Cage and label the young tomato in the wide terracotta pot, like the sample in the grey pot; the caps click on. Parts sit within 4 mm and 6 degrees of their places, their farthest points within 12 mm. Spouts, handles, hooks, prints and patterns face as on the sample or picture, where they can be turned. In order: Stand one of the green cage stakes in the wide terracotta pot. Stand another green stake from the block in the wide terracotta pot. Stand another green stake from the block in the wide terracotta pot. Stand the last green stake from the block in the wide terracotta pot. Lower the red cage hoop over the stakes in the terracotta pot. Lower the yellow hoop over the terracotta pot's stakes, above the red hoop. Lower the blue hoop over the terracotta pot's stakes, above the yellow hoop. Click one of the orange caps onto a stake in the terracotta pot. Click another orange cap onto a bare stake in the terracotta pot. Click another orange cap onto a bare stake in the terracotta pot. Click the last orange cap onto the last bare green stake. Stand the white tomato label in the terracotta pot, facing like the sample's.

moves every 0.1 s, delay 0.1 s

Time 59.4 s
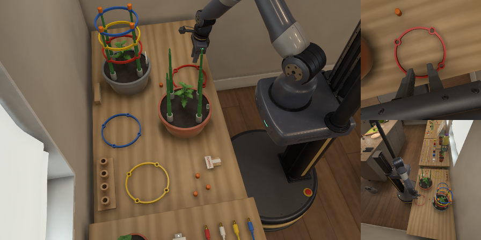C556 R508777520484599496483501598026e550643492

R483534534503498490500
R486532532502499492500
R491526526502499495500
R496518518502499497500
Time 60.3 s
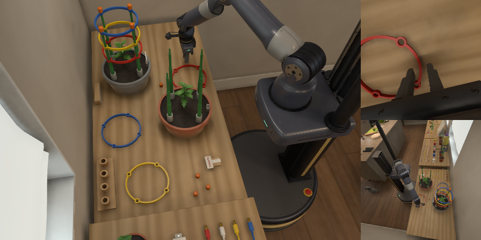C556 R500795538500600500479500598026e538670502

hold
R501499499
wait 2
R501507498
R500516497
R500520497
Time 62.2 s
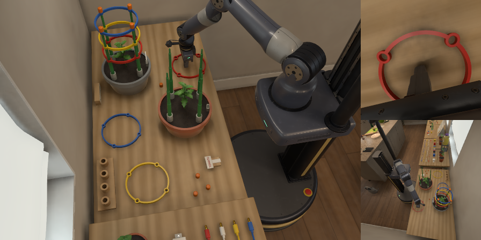C556 R501806537500600500479500598000e536678504

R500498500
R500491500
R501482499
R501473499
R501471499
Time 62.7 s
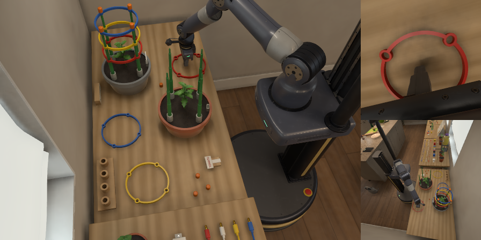C556 R500802537500600500479500598000e537675503

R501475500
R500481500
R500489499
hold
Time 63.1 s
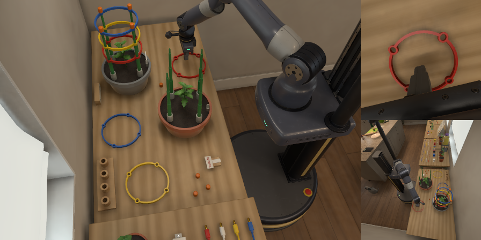C556 R501792537500600500479500598000e539667501

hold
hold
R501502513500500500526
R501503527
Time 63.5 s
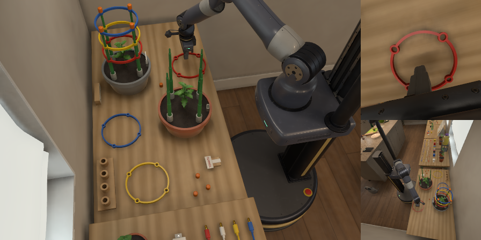C556 R500791537500600500479500598000e539666501

R502505538500501500500
R502506542
R502506537500501500500
R501503526
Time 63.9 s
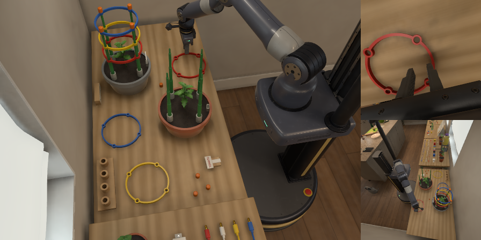C556 R501794554500600500480500598026e541675508

R500501513
R500500504
hold
R501499499
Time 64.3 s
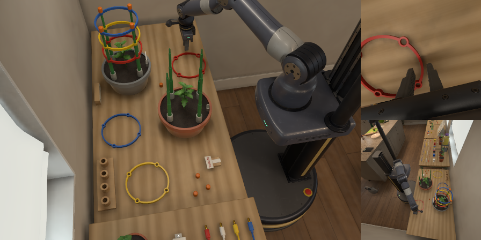C556 R500795559500600500481500598026e542681511

R501500499
R500508499
R500517499
R501521500
R501519500501500501500
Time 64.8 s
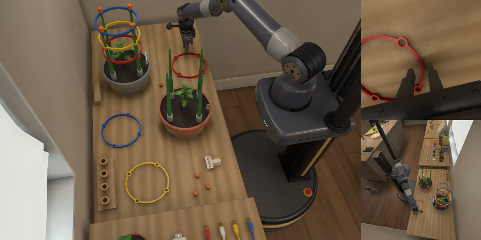C556 R500800559500600500481500598026e542684511

R501516499
R500512499
hold
hold
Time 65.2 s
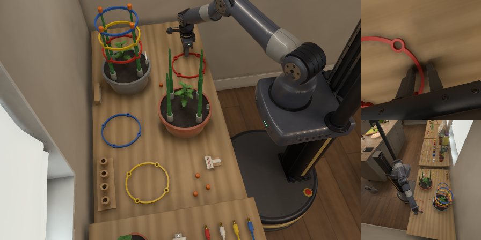C556 R500806559500600500481500598026e541690512

R501499499
R501500499500500500474
hold
hold
hold
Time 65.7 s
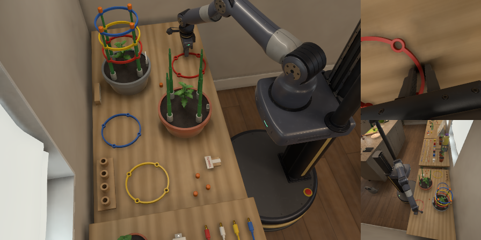C556 R500807559500600500481500598014e541690512

hold
hold
R500494500
R500486500
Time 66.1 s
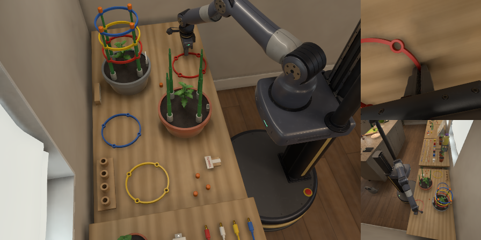C556 R500807559500600500481500598005e541690512

R501477499
R501470499
R501471499
R500477500
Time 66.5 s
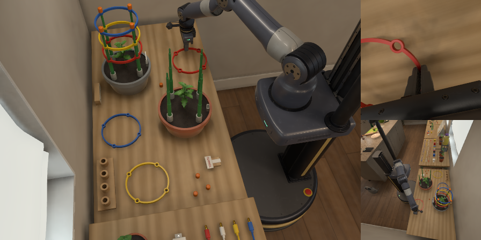C556 R500797559499600501481499598005e542683511

R501486499
R501493499
hold
hold
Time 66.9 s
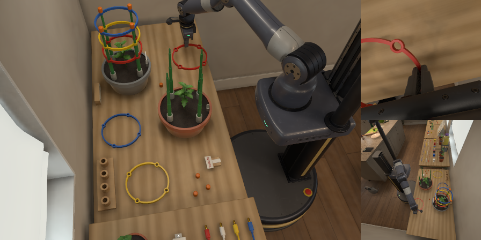C556 R501792559500600500481500598005e543678510

R498489492500499500500
R495478484500497500500
R493467477500494500500
R494460472499491500500
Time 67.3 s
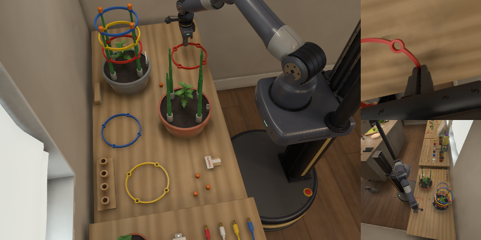C556 R499786555500600501478499597005e543673508

R493454472499490500500
R493454474500490500500
R492452476500489500500
R492451477499489499500
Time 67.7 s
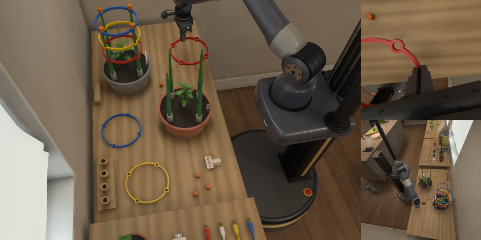C556 R496766543499600501463499593005e544656499

R491451479499489499500
R491451479500488500500
R491451479500488500500
R490451479500488500500
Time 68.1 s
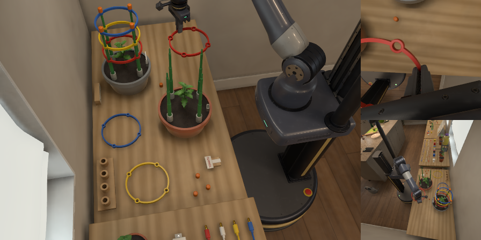C556 R492745534500600500447500585005e547643489

R489452478500487500500
R489453476499487500500
R490455472499487500500
R490456470500486500500
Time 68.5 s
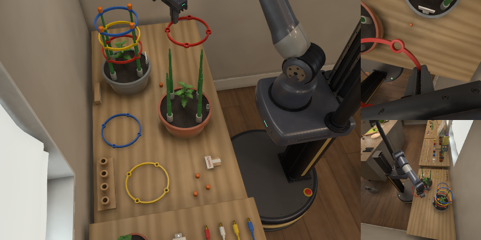C556 R487725525500600500432500573005e550634480

R489459466500485500500
R489463462500484499500
R491469459500483499500
R492473456499483500500
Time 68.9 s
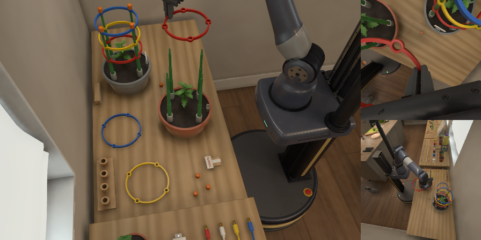C556 R482708509500600500417500555005e553628470

R493478452499483500500
R493483450500483500500
R494488448500484500500
R495492447499484500500
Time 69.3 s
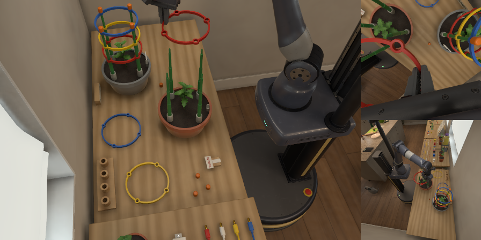C556 R479699488500600500405500532005e556623460

R496497448499486500500
R497501448500487500500
R498504450500489500500
R499506455499491500500
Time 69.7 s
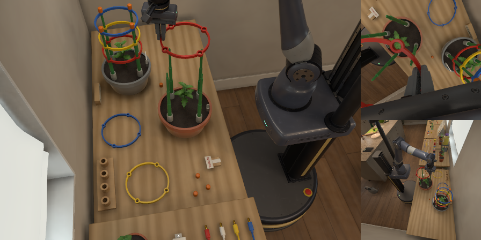C556 R478698465500600501401500511005e559620451

R499507467499494500500
R500507479499497500500
R501510490
R501512498500499500500
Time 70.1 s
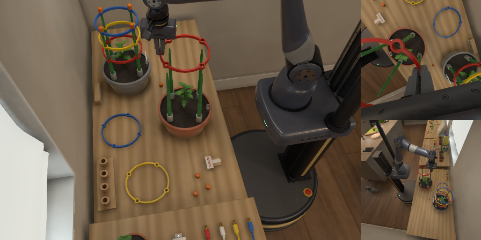C556 R477702452500600500400500503005e559620446

R501508501
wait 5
R501499501
hold
R501500501
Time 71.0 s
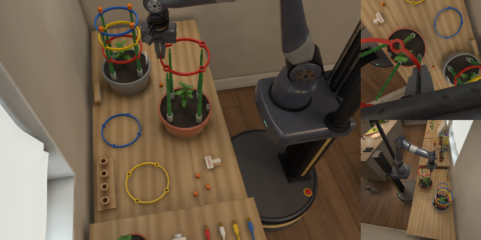C556 R478705452500600500400500503005e558620446

hold
hold
R502505501
R502511501500499500500
R502512501
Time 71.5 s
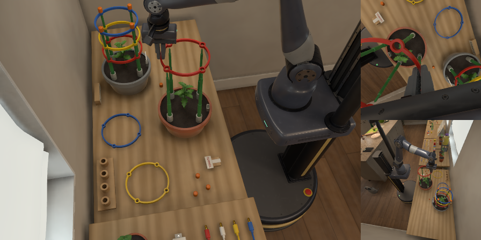C556 R478706453500600500400500503005e558620446

R501510501
R501509501
R501510500
R501517500
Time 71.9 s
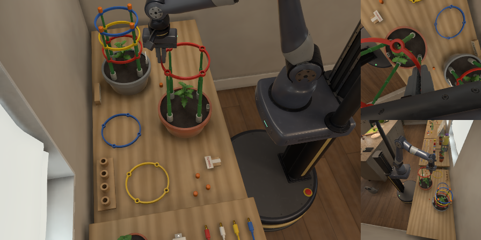C556 R478711453500600500400500502005e557621446

R501524500
R500530500
R500531500
R501532500
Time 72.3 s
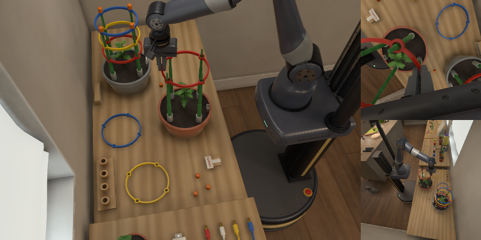C556 R478723453500600500400500502005e553623447

R501530500
R501526500500501500500
R500522500
R501524500
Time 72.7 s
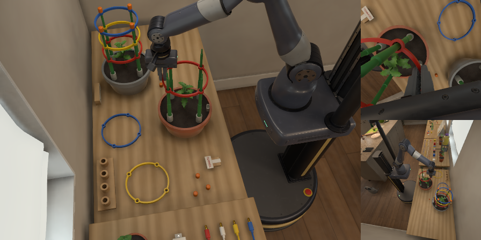C556 R478735453500600500400500503005e547627447

R501528500
R501531500
R501529500
R500521500
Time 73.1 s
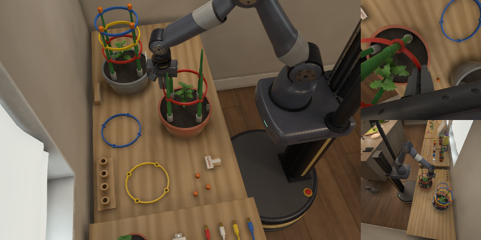C556 R478748452500600500400500503005e541631448

R500514500
R501506500
hold
hold
hold
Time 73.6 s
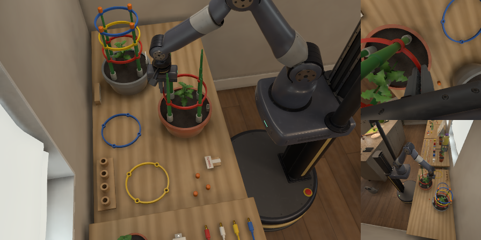C556 R478753452500600500400500503005e538634448

R501500500500500500510
hold
hold
hold
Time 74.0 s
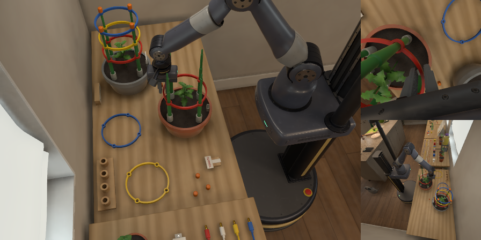C556 R478753452500600500400500503015e538634448

R501497501500500500511
R501490500
R499484500
R494488498
